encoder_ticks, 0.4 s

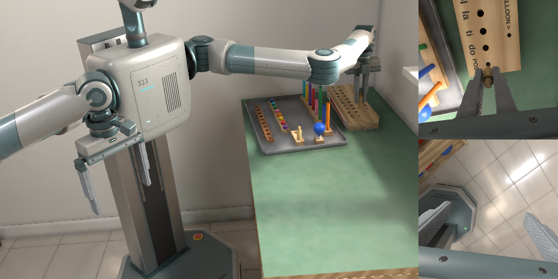R joints 101 69 -77 132 -70 105 -114, 413 -344 288, 0 0 -100, 0 -100 0, 128. L joints 86 17 89 87 95 92 33, 428 729 126, 0 0 -100, 70 72 0, 17. Torso joints 672. Base. Camera 1170 -686 833, -68 56 -48, 68 72 -12
3203,2829,1176,3548,1247,3240,754,128,3021,2237,3060,3037,3125,3094,2419,17,672,0,0,2048

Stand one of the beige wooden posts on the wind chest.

3202,2829,1176,3548,1247,3240,754,128,2999,2234,3083,3035,3145,3075,2422,0,672,0,0,2048
